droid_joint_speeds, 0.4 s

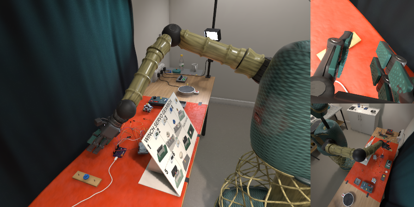R joints 112 22 51 98 51 38 87, 917 21 149, 70 22 -68, 30 -95 1, 42. Torso joints 578. Base. Camera 594 616 701, 5 -87 -50, -100 -3 -5

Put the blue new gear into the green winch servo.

[-0.24, -0.26, 0.03, -0.38, -0.04, -0.10, -0.02, 0.62, 0.000, 0.000, 0.000, 0.000]
